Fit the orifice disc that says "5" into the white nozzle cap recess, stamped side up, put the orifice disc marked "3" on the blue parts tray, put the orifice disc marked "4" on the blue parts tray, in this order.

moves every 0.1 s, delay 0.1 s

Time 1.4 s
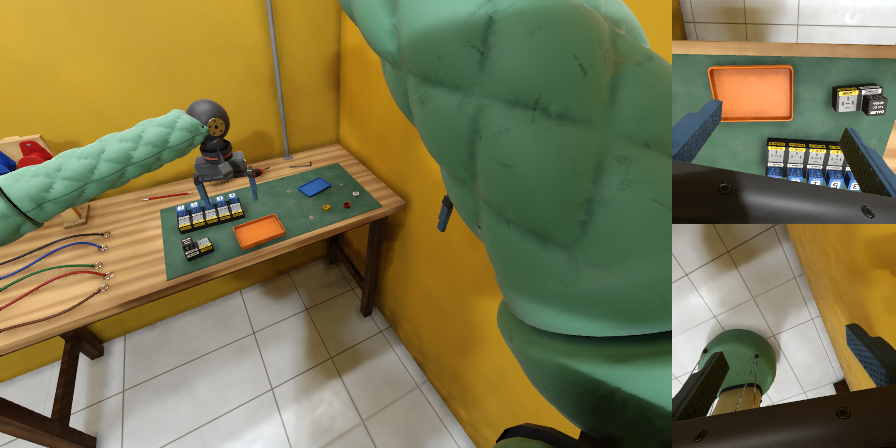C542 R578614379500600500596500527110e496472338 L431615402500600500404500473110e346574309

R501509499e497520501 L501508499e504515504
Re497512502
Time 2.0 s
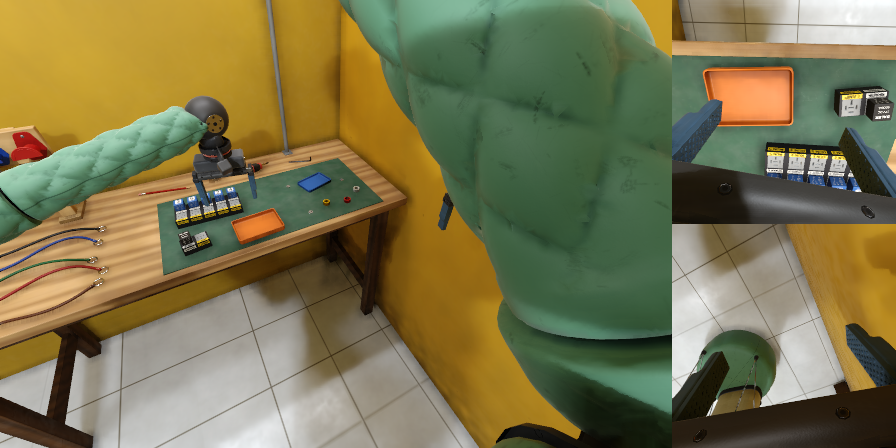C542 R578613379500600500596500527110e496471337 L431614402500600500404500473110e346573310

L507502503499495499500
L514504507498490496472
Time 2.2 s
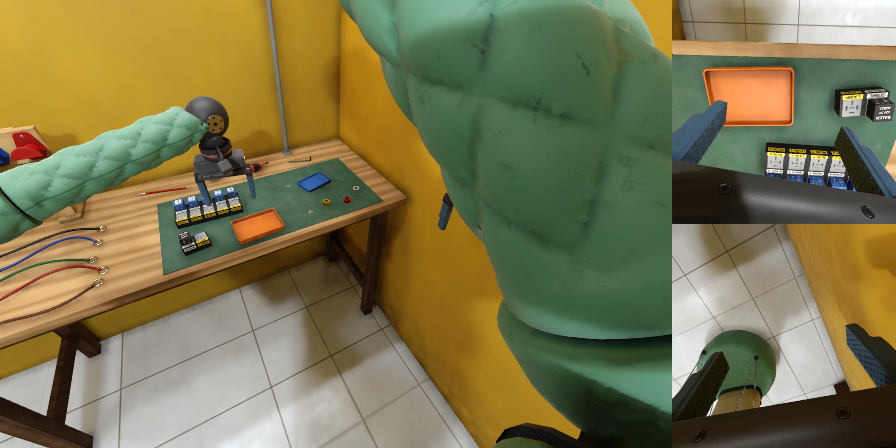C542 R578613379500600500596500527110e496471337 L432614402501600499405501470092e347573310

L524509513496481493500
L532513518495474491482
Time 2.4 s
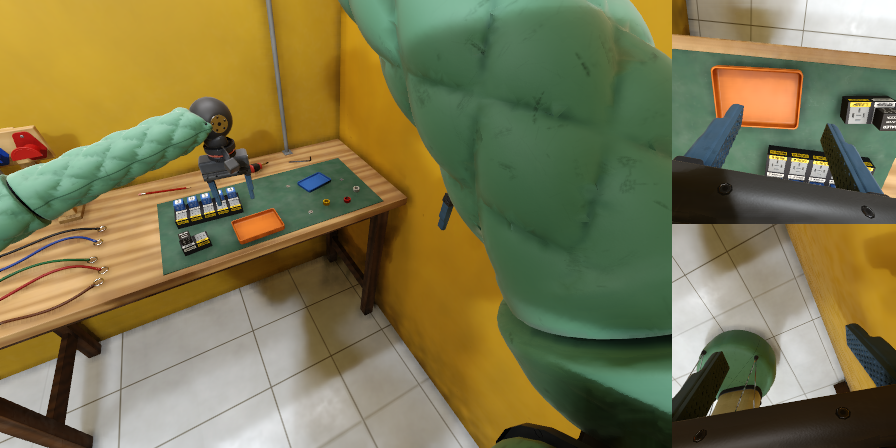C542 R578613379500600500596500527110e496471337 L436616405506600497409504459074e350576313

L538518522494471490500
L541518525494470489483e533524521
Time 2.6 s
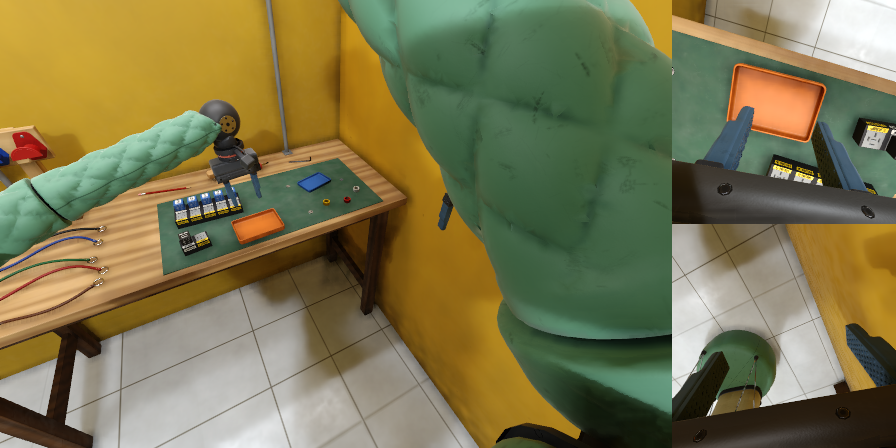C542 R577613379500600500596500527110e496471337 L443619410513599495420508441056e356581316

L542519526494469489500e534523520
L543518527494469489482
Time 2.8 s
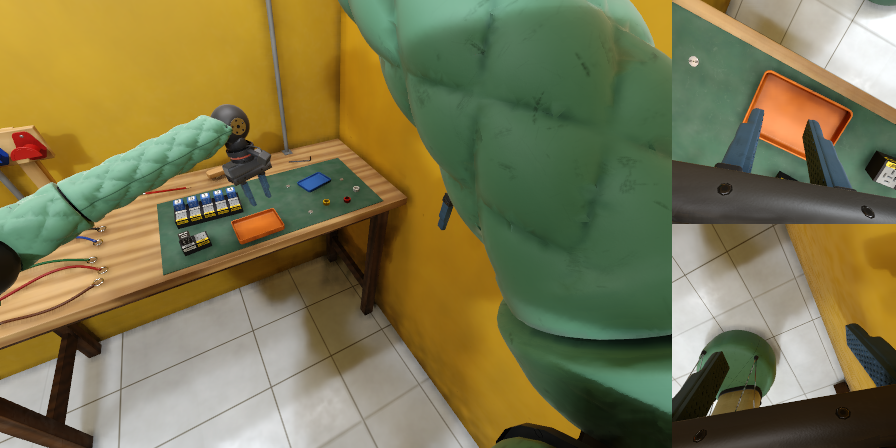C542 R577613379500600500596500527110e496471336 L452623415522597494435510425038e362585320

L542518527494470489500
L541518527494470489500
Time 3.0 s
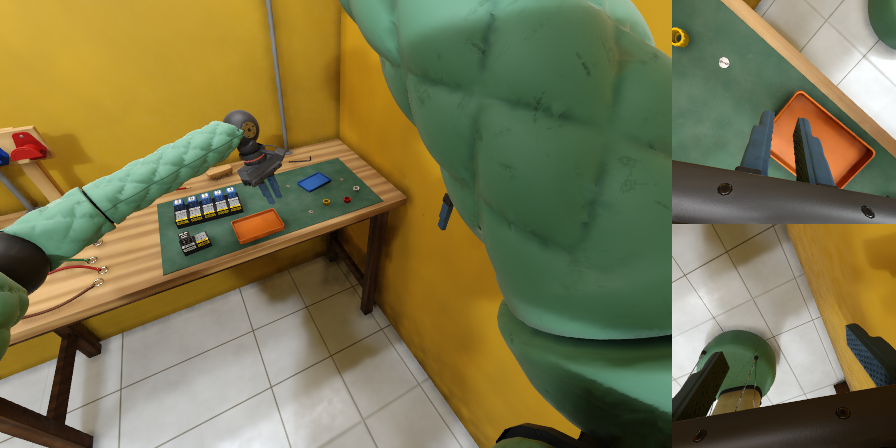C542 R577613379500600500596500527110e496471336 L460628421531595495454510412020e368590323

L538520525495469489500
L534521522495469489500e526526506
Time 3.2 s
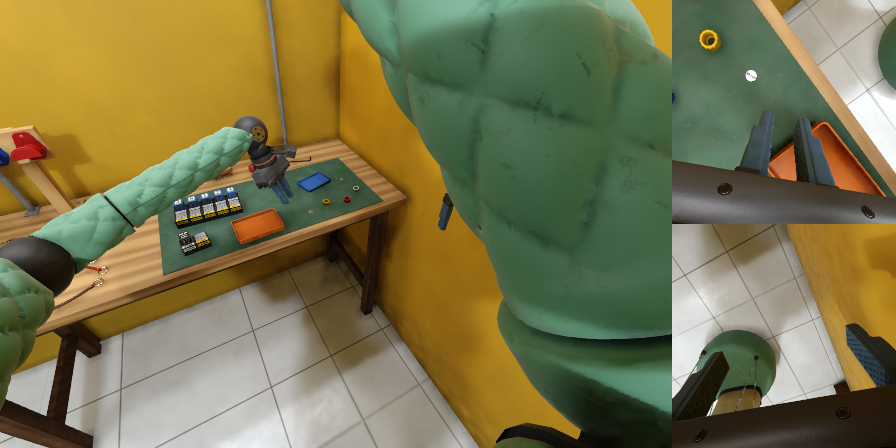C542 R577613379500600500596500527110e496471336 L468632426539592498475509404020e374595325

L523522516495469489500e516526499
L515521510495470489500e509527494
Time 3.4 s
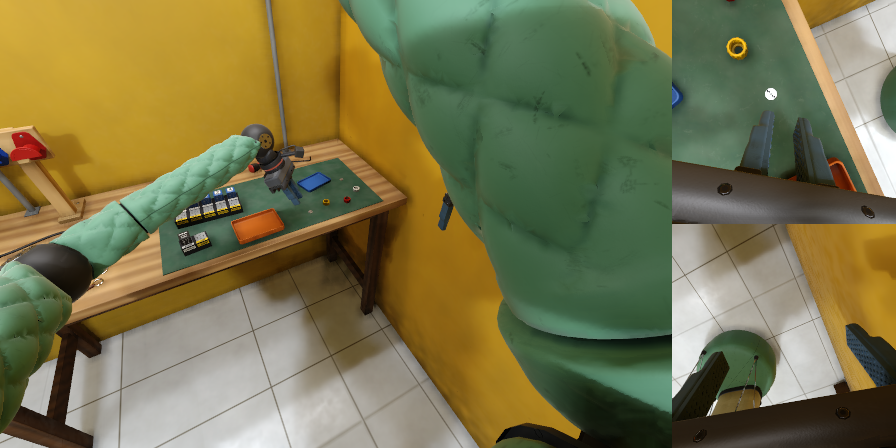C542 R577613379500600500596500527110e495471336 L474637430546589503497505400020e377600324

L505517504496477492500
L501512501497484494500
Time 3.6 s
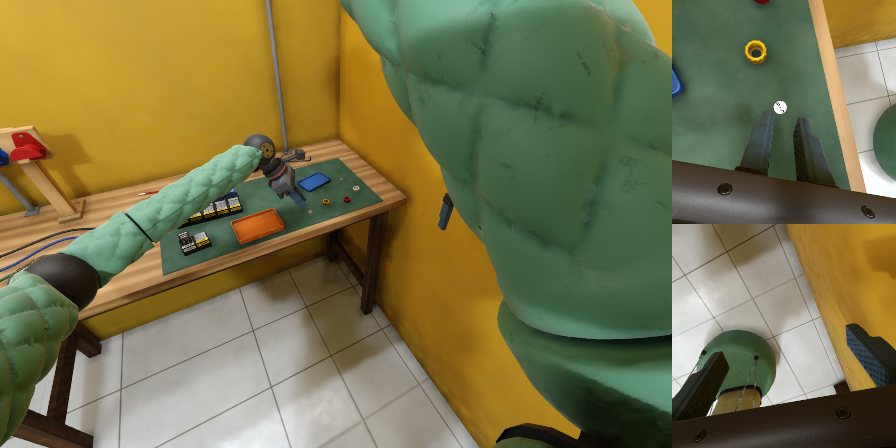C542 R577613379500600500596500527110e496471336 L475641431550586509515502401020e377604322

L500505500499492497500
hold
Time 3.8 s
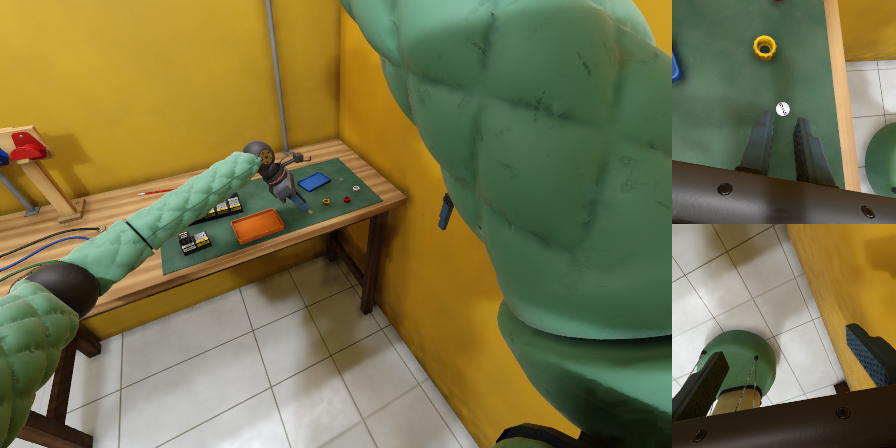C542 R578613379500600500596500527110e496471336 L475643432551585511522500402020e376606321

hold
R501499499
